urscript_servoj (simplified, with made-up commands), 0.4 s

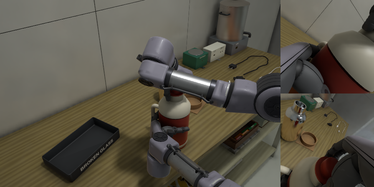R joints 72 -19 25 -42 -110 104, 668 -171 1011, 0 0 -100, -10 -100 0, 56, tips 15 11 124, 24 82 126, 5 82 126, -11 40 66, -27 37 60. L joints 46 -19 38 71 -43 -5, 669 -168 885, -10 -98 -18, -99 10 -1, 96, tips 15 17 121, 26 -108 121, 5 -107 124, -16 -108 121, -39 -101 103. Torso joints 404. Base. Camera 295 433 1484, 55 -62 -56, -76 -64 -4
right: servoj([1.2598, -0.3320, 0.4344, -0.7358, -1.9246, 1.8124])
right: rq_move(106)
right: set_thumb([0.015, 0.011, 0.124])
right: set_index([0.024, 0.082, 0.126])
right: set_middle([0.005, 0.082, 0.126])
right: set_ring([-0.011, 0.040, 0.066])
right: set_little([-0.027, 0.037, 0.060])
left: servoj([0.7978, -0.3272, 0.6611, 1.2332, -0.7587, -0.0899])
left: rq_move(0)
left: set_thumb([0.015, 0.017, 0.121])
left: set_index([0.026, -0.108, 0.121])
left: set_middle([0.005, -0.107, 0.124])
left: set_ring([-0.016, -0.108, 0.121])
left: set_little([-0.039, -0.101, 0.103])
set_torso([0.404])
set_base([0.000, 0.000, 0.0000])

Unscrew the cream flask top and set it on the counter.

right: servoj([1.1797, -0.3415, 0.5884, -0.7977, -1.9046, 1.6495])
right: rq_move(156)
right: set_thumb([0.018, 0.046, 0.116])
right: set_index([0.023, 0.066, 0.124])
right: set_middle([0.005, 0.066, 0.121])
right: set_ring([-0.011, 0.040, 0.063])
right: set_little([-0.027, 0.037, 0.057])
left: servoj([0.7949, -0.3284, 0.6663, 1.2238, -0.7600, -0.0767])
left: rq_move(4)
left: set_thumb([0.015, -0.011, 0.127])
left: set_index([0.033, -0.095, 0.124])
left: set_middle([0.006, -0.092, 0.125])
left: set_ring([-0.019, -0.099, 0.123])
left: set_little([-0.048, -0.098, 0.104])
